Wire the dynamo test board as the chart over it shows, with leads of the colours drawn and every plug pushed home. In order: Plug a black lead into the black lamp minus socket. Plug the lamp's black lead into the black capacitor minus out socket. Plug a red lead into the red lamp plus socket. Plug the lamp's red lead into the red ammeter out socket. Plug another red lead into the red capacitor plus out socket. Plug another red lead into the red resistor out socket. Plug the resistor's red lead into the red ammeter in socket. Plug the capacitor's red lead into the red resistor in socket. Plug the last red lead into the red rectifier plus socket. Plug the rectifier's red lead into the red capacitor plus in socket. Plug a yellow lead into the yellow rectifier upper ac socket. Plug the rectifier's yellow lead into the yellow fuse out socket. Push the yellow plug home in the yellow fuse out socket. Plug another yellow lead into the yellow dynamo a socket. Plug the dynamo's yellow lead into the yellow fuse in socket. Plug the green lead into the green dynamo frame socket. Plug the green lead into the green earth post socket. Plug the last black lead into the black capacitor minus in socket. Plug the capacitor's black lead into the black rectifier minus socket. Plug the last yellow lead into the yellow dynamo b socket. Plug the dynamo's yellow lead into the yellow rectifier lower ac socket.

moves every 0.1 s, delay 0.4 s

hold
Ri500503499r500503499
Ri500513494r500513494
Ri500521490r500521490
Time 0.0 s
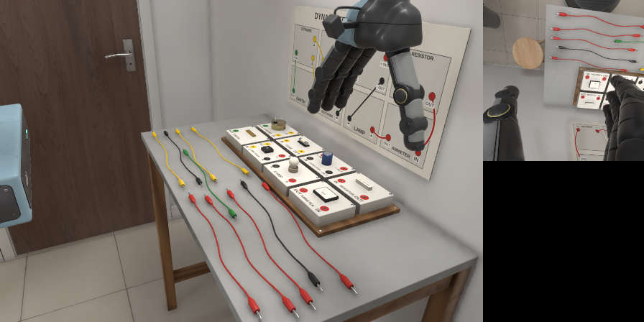C527 R549545386500600500453500589152t500408676i530590678m500590678r470590678e448425364

Ri500528482r500528482
Ri500521485r500521485
Ri500512490r500512490
hold
Ri500508494r500508494
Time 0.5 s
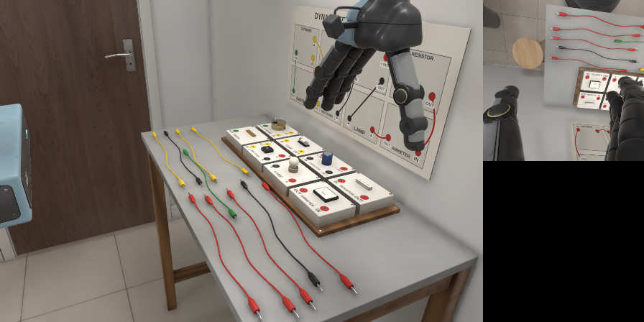C527 R549545386500600500453500589152t500408676i530606671m500590678r470606671e448425364

Ri500507494r500507494
R500503500t500504500m500497500
R500508500t500507500m500493500
R500508500t500510500m500490500
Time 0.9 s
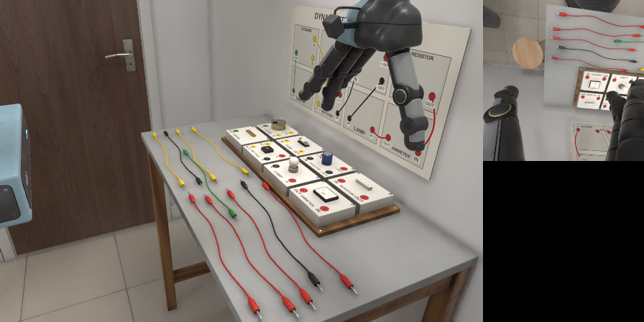C527 R549545386500600500453500589152t500407676i530618663m500590678r470618663e448425364

Rt500511500m500489500
Rt500510499m500489499
Rt500508499m500489499
Rt500507499m500490499
